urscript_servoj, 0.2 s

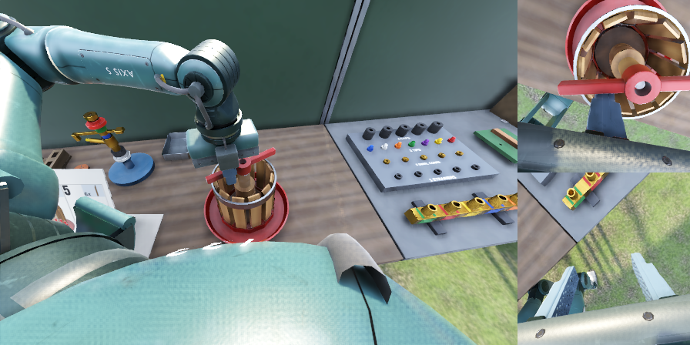R joints 132 93 -103 126 -83 102 34, 338 -391 312, 27 0 -96, 0 -100 0, 66. L joints 104 54 -94 137 -80 89 -59, 304 173 224, 1 0 -100, 62 -79 1, 0. Torso joints 391. Base. Head 22 50. Camera 100 28 534, 59 24 -77, 37 -93 0
servoj([2.3039, 1.6265, -1.7999, 2.2070, -1.4499, 1.7729, 0.5978]) # right
rq_move(101) # right
servoj([1.8158, 0.9415, -1.6413, 2.3880, -1.3923, 1.5529, -1.0341]) # left
rq_move(255) # left
set_torso([0.391])
set_base([0.000, 0.000, 0.0000])
set_head([0.3795, 0.8797])

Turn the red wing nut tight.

servoj([2.3024, 1.6255, -1.8013, 2.2050, -1.4515, 1.7713, 0.5967]) # right
servoj([1.7915, 1.0282, -1.6447, 2.2831, -1.4177, 1.5853, -1.2224]) # left
set_base([0.000, 0.000, 0.0001])
set_head([0.3785, 0.8782])
